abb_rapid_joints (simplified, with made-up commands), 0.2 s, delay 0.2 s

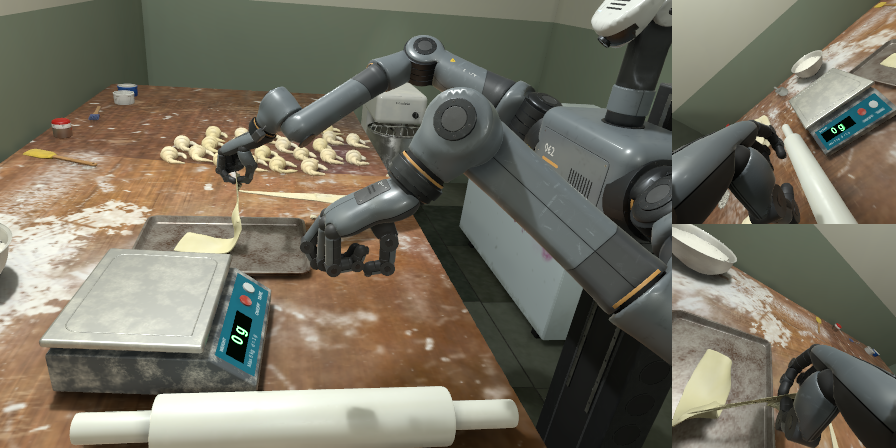R joints 102 64 -117 83 75 -49 80, 734 -339 130, 0 0 -100, 88 -47 0, 0, tips 15 36 107, 24 49 109, 6 45 63, -14 43 56. L joints 38 73 -13 123 66 -90 46, 558 280 261, 0 0 -100, -100 0 0, 20, tips 17 -21 108, 26 -71 109, 6 -44 75, -13 -40 66. Torso joints 625. Camera 656 805 590, -13 -89 -44, -99 11 7
T_ROB_R: MoveAbsJ [101.6,63.6,-117.4,83.2,75.0,-48.6,79.6], v10, fine, tool0;
T_ROB_R: g_MoveTo 0.0;
T_ROB_R: Set_thumb [15.4,35.8,107.0];
T_ROB_R: Set_index [24.1,49.0,108.7];
T_ROB_R: Set_middle [5.6,45.3,62.8];
T_ROB_R: Set_ring [-13.6,42.8,56.1];
T_ROB_L: MoveAbsJ [37.9,73.3,-13.2,123.5,65.8,-90.5,45.9], v10, fine, tool0;
T_ROB_L: g_MoveTo 19.8;
T_ROB_L: Set_thumb [17.0,-21.3,107.5];
T_ROB_L: Set_index [26.2,-71.3,109.3];
T_ROB_L: Set_middle [5.6,-43.8,74.8];
T_ROB_L: Set_ring [-13.1,-40.4,66.4];
Set_torso [624.7];

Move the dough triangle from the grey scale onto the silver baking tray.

T_ROB_R: MoveAbsJ [99.7,66.0,-119.3,94.5,64.6,-51.6,96.1], v300, fine, tool0;
T_ROB_R: g_MoveTo 0.6;
T_ROB_R: Set_thumb [17.9,42.6,104.2];
T_ROB_R: Set_index [23.2,42.0,103.5];
T_ROB_R: Set_middle [5.6,44.7,63.4];
T_ROB_R: Set_ring [-13.4,42.3,56.7];
T_ROB_L: g_MoveTo 20.2;
T_ROB_L: Set_thumb [16.9,-21.1,107.5];
T_ROB_L: Set_index [26.4,-71.1,108.9];
T_ROB_L: Set_middle [5.6,-43.9,74.4];
T_ROB_L: Set_ring [-13.5,-40.5,66.0];
